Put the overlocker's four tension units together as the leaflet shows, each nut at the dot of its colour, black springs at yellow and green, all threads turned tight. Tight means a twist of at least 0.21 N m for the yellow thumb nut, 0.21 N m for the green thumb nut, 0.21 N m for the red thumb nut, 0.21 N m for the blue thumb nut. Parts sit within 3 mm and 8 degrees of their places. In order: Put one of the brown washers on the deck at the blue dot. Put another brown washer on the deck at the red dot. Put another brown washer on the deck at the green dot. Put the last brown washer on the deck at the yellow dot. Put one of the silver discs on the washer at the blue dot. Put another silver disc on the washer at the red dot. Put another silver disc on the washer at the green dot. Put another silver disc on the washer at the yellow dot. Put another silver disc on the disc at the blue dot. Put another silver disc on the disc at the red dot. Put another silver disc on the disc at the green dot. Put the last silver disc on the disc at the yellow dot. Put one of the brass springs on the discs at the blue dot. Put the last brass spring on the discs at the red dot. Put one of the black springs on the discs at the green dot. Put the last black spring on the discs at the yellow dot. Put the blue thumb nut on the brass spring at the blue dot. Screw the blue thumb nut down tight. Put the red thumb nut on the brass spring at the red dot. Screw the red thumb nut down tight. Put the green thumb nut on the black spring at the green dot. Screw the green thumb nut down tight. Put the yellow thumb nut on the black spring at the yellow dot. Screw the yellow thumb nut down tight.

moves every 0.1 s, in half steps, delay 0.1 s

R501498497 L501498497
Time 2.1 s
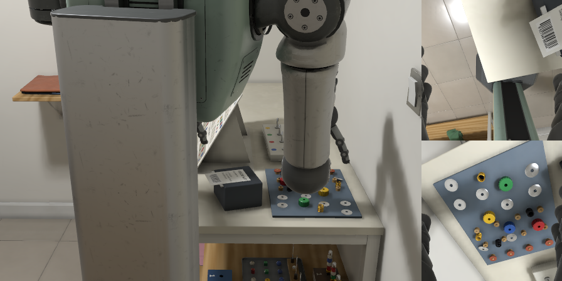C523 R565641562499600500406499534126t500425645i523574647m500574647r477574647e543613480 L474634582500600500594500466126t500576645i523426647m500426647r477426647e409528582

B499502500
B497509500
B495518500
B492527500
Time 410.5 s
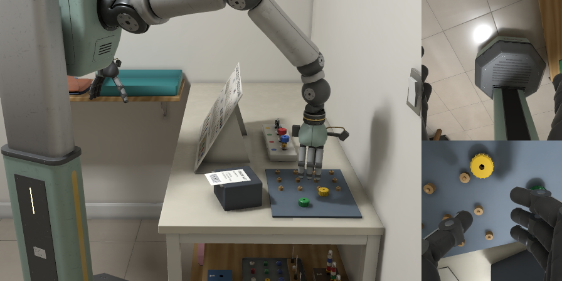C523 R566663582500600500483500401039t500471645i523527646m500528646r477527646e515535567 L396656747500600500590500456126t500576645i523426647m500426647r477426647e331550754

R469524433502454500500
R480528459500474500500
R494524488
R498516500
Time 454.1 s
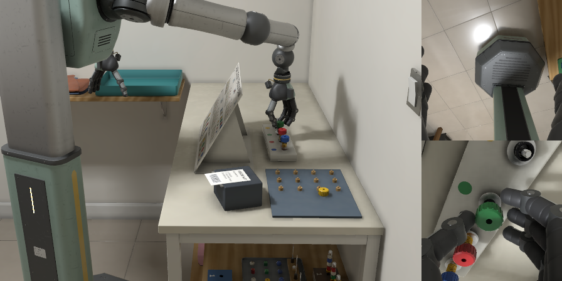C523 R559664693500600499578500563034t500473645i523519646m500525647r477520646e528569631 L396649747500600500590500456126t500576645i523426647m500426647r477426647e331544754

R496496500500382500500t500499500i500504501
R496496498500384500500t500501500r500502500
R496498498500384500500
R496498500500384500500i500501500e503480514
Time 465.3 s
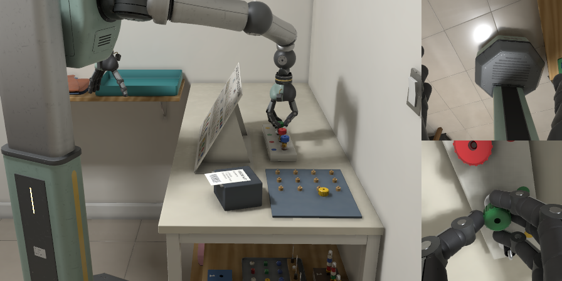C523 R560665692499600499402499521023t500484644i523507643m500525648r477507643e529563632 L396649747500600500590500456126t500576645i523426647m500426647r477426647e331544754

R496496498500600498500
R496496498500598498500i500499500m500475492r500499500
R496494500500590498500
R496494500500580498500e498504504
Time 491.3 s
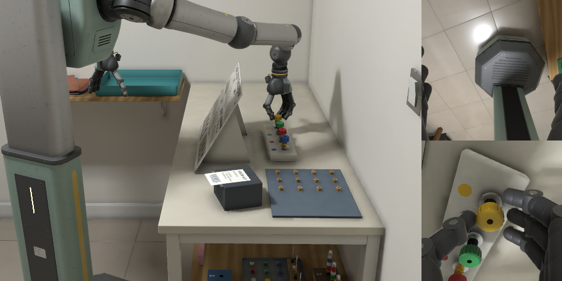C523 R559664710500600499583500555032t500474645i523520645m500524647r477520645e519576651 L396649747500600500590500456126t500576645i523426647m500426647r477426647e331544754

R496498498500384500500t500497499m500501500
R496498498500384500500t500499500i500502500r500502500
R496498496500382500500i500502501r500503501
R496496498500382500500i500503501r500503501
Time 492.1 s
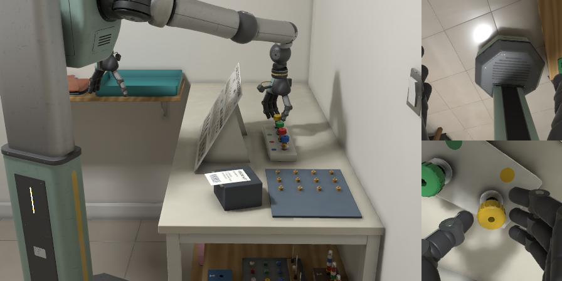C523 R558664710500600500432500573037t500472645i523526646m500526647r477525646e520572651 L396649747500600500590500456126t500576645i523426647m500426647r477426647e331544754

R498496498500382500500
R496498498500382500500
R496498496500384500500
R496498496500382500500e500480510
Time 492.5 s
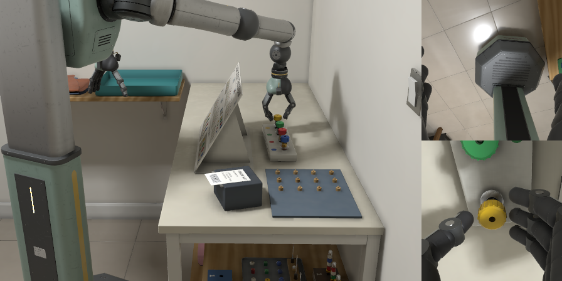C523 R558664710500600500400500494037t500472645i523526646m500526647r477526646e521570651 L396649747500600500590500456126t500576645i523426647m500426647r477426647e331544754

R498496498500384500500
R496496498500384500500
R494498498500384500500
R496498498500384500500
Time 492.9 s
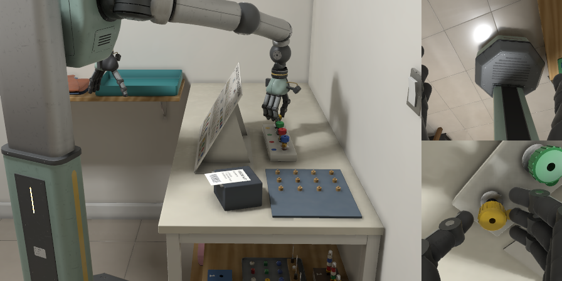C523 R559664710500600500441500419037t500472645i523526646m500526647r477526646e522566651 L396649747500600500590500456126t500576645i523426647m500426647r477426647e331544754

R498498496500384500500
R498496498500384500500t500501500i500499500m500498500r500499500
R496496498500386500500i500499500m500499500r500500501
R496498498502384500500t500504500i500498500m500497500r500498500
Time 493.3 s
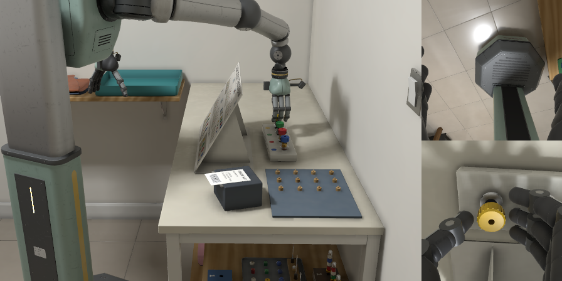C523 R559664710500600499524499403036t500472645i523526646m500525647r477526646e522563652 L396649747500600500590500456126t500576645i523426647m500426647r477426647e331544754

R498498496500384500500t500502500i500499500m500499500r500499500
R496498498500390500500t500502500i500499500m500498500r500498500
R496496500500432500500
R496496498500474500500t500504500i500496500m500495500r500495500
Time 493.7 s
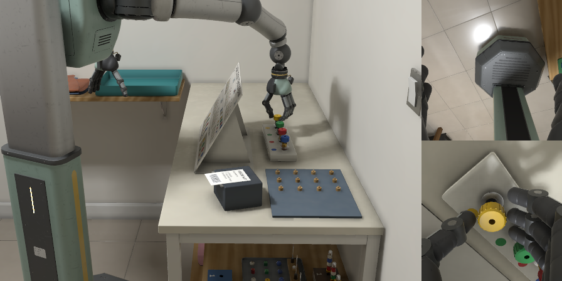C523 R559664710500600500587500450032t500474645i523524646m500524647r477525647e523559653 L396649747500600500590500456126t500576645i523426647m500426647r477426647e331544754

Rm500495500r500495500
R498498496t500504500i500496500m500498500r500495500
Rt500504501i500496501m500501500r500496500
Rt500501500i500501500m500498499r500499500
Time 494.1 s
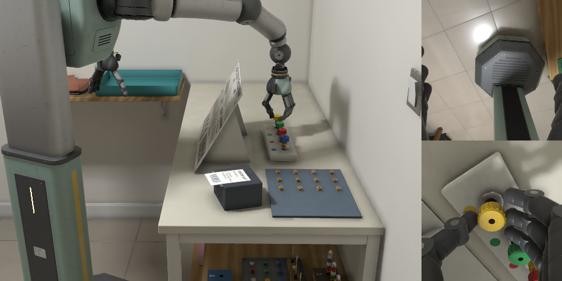C523 R559664710500600500589500455027t500477645i523520646m500522647r477520647e523558653 L396649747500600500590500456126t500576645i523426647m500426647r477426647e331544754

R496498498500508500500t500504499i500499500m500496499r500499500
R496500498500548500500t500507498i500498499m500493499r500498499
R496500500500592500500t500507498
R498498500500614498500t500508498i500496499m500492498r500496499
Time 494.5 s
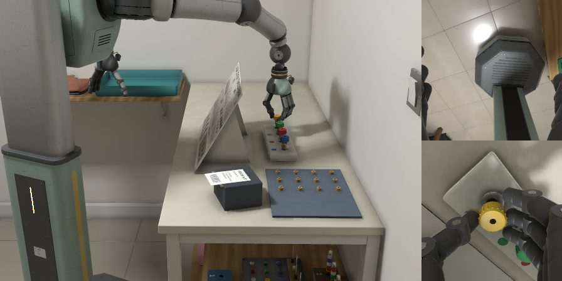C523 R558664710500600500576500435025t500479645i523519646m500522647r477518646e523559653 L396649747500600500590500456126t500576645i523426647m500426647r477426647e331544754

R498498498500620498500m500491498
R498498498500618500500m500490498
R498498498500618500500i500498500r500498500
R498498498500616500500
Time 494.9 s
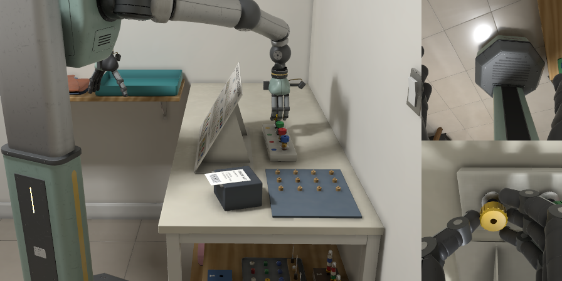C523 R559664710500600500498500400024t500480645i523516646m500522647r477514646e522563652 L396649747500600500590500456126t500576645i523426647m500426647r477426647e331544754

R498498498500618500500
R498498498500616498500
R498498498500620498500
R498498498500616500500
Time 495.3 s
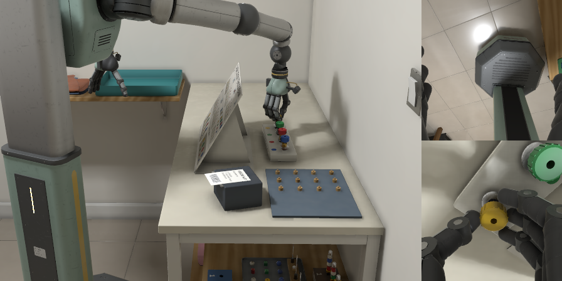C523 R559664710500600499422500437024t500480645i523515646m500522648r477513646e521567652 L396649747500600500590500456126t500576645i523426647m500426647r477426647e331544754

R496498498502618500500t500506498m500491498
R496496498500618498500
R496498498500620498500t500505498
R496498498502616500500i500501500
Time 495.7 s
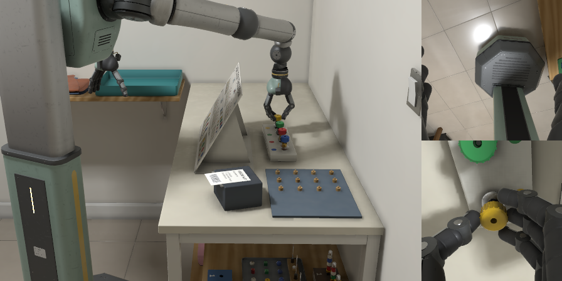C523 R559664710500600499402500521024t500480645i523515646m500522648r477513646e521570651 L396649747500600500590500456126t500576645i523426647m500426647r477426647e331544754

R496496498502616500500r500501500
R498496500500618500500t500506498m500490497
R498498500500618500500t500507498i500499500r500499500
R498496500500616498500t500508498m500490497
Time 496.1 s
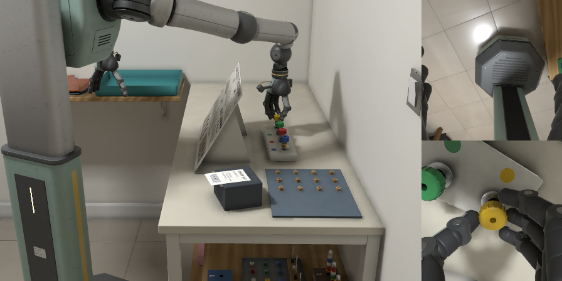C523 R559664709499600500453500588024t500479645i523516646m500521647r477514646e520572651 L396649747500600500590500456126t500576645i523426647m500426647r477426647e331544754

R498496500500618498500t500509497
R498496500500618498500
R498496500502618500500
R498496500502618500500t500508498m500492498r500501500
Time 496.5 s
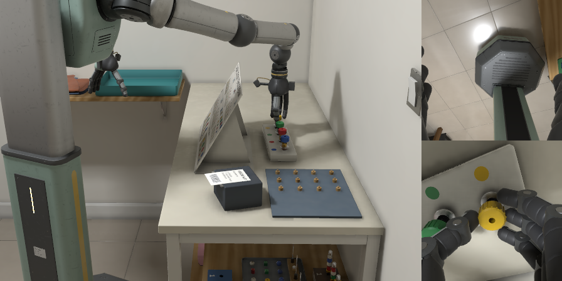C523 R558665709500600499539501592024t500479645i523514646m500521647r477513646e519575651 L396649747500600500590500456126t500576645i523426647m500426647r477426647e331544754

R498496500500618498500i500501500
R498496500500618498500t500507498
R500496500500614498500
R500496500502592500500m500493498r500501500
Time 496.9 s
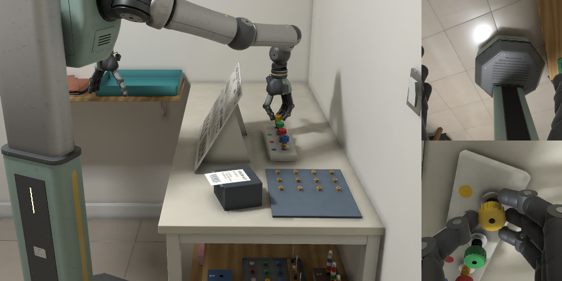C523 R558665710500600499596500529024t500478645i523515646m500521647r477513646e519577651 L396649747500600500590500456126t500576645i523426647m500426647r477426647e331544754

R498496500502562500500t500505498m500495498
R498496500500530498500t500502500m500498500r500500501
R500496500500504498500t500499500m500501500r500499500
R500496500500476500500i500501500r500501500
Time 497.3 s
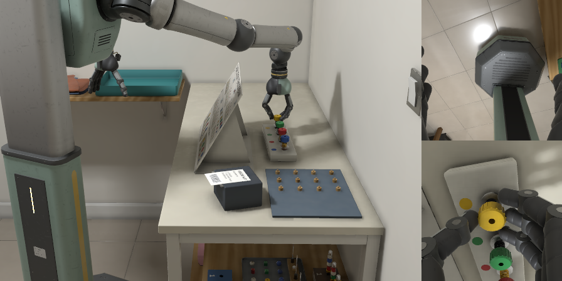C523 R558665710500600499600500491026t500478645i523515646m500521648r477514646e518578651 L396649747500600500590500456126t500576645i523426647m500426647r477426647e331544754

R500496498500452500500t500499500m500501500
R500496498500420500500t500499500i500502500m500501500r500502500
R500498496500396500500t500497500i500504500m500503500r500504500
R498498496500384500500t500494499i500508500m500506499r500509500
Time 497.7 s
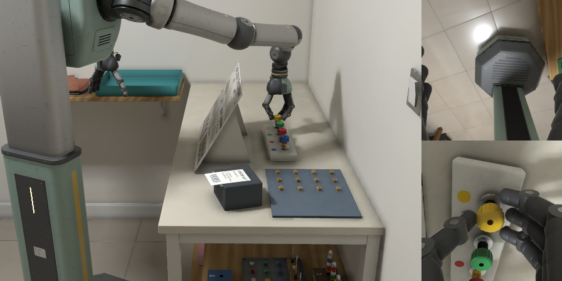C523 R558664710500600499594501535029t500475646i523517646m500522648r477515646e518577652 L396649747500600500590500456126t500576645i523426647m500426647r477426647e331544754

R498496498500384500500t500494499i500508501r500510501
R496496498500384500500t500496499i500507501m500503500
R494496498500384500500t500500499m500501500
R494496498500382500500t500502500r500502500
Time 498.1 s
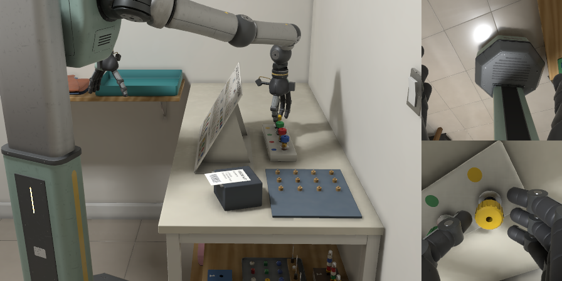C523 R559665710500600499533501594040t500470645i523525646m500527647r477524647e519575652 L396649747500600500590500456126t500576645i523426647m500426647r477426647e331544754

R496498496500384500500m500499500
R496498496500386500500r500501500e504482508
R496496498500384500500
R496496498500384500500
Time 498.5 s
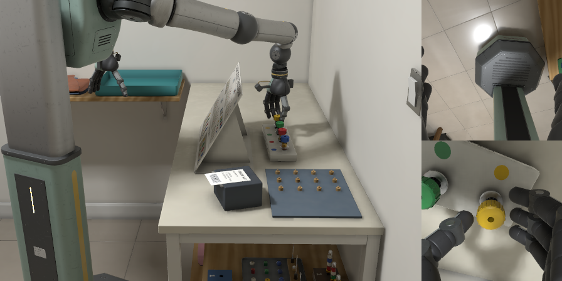C523 R559665710500600500458500591037t500472645i523526647m500527647r477526647e520573651 L396649747500600500590500456126t500576645i523426647m500426647r477426647e331544754

R496498498500382500500
R496498496500384500500
R496496496500382500500
R496498496500382500500
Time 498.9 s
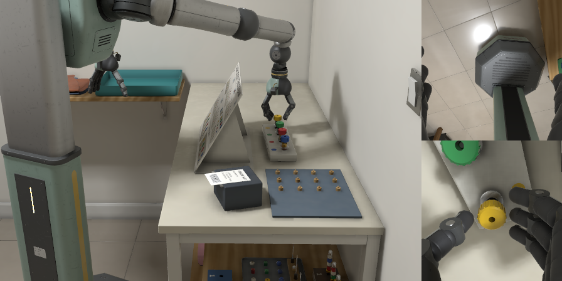C523 R558664710500600500401500516037t500472645i523526647m500526647r477526647e521570651 L396649747500600500590500456126t500576645i523426647m500426647r477426647e331544754

R496498498500382500500
R496498498500384500500
R496496498500386500500
R496496498500384500500
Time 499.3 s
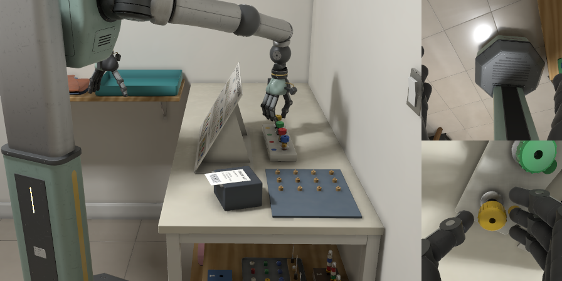C523 R559664710500600500425500434037t500472645i523526647m500526647r477526647e522567651 L396649747500600500590500456126t500576645i523426647m500426647r477426647e331544754

R498496498500384500500
R498498498500382500500
R496498498500382500500t500502500i500499500m500498500r500499500
R496498498500386500500t500503499m500498499
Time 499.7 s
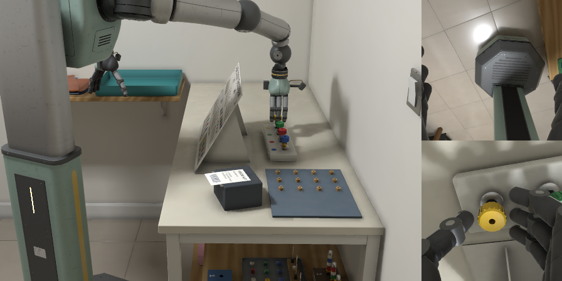C523 R559664710500600500502500400037t500472645i523526647m500526647r477526647e522564652 L396649747500600500590500456126t500576645i523426647m500426647r477426647e331544754

R496496498500384500500t500501500m500498500
R496498498500382500500t500501500i500499500r500499500
R496498498502392500500t500501500i500498500m500499500r500498500
R496496498502428500500t500505500i500495500m500495500r500495500
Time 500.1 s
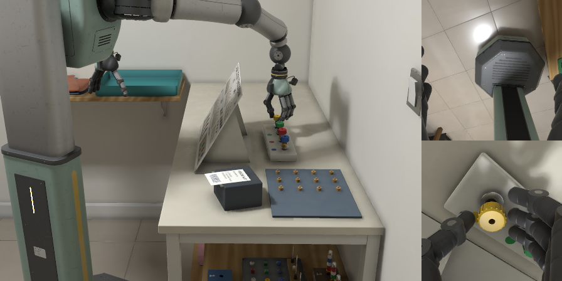C523 R559665710500600499577499436033t500473645i523525647m500524647r477525647e523560653 L396649747500600500590500456126t500576645i523426647m500426647r477426647e331544754

R498496496500472500500i500495500m500494500r500495500
R498498498500494500500i500495500r500495500
Ri500496500m500500499r500496500
Rt500503499i500499500m500498499r500499500
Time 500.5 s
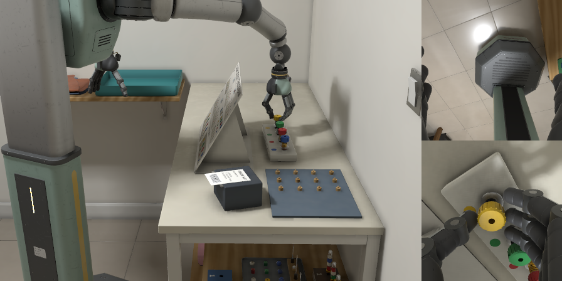C523 R559664710500600500589500455027t500477645i523520647m500521647r477520647e523559652 L396649747500600500590500456126t500576645i523426647m500426647r477426647e331544754

Rt500506498i500499499m500496498r500499499
R498498498500508500500t500508498i500498499m500494499r500498499
R498498500500550500500t500507498
R496498500500594500500t500507498m500493499r500498500
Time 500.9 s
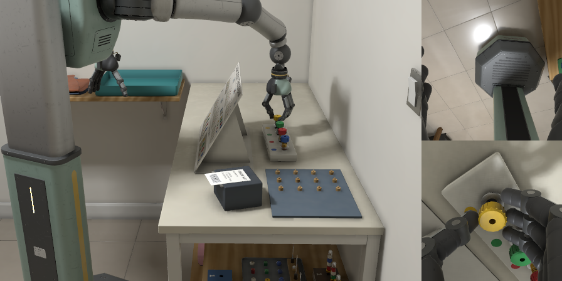C523 R559664710500600500586500449025t500479644i523518646m500522647r477518646e523559652 L396649747500600500590500456126t500576645i523426647m500426647r477426647e331544754

R496498498500612500500t500507498i500498499m500492498
R498498498500618500500m500491498r500498500
R498498498500618500500i500498500
R498498498500616500500
